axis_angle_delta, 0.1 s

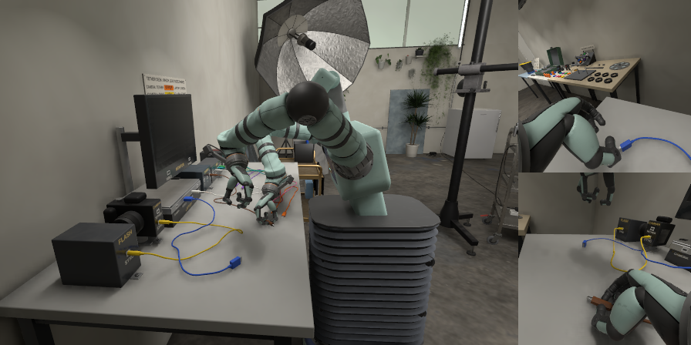R 362 219 -2, -33 47 -82, 82 57 0, 1, tips 15 28 90, 16 47 91, 5 37 57. L 440 410 142, 28 41 -87, 82 -57 0, 13, tips 14 -22 90, 14 -57 92, 5 -37 62. Base. Camera 302 1064 423, 10 -96 -27, -99 -10 -2

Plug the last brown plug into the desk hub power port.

right position: 0.0 0.0 -0.1; gripper: 0.0; thumb: 0.2 1.4 -0.8; index: 0.3 -1.4 -0.9; middle: 0.0 0.0 -0.2
left position: 0.0 0.0 0.0; gripper: 1.3; thumb: 0.0 0.0 0.0; index: 0.0 0.0 0.0; middle: 0.0 0.0 0.0
base: 0.0 0.0 0.0
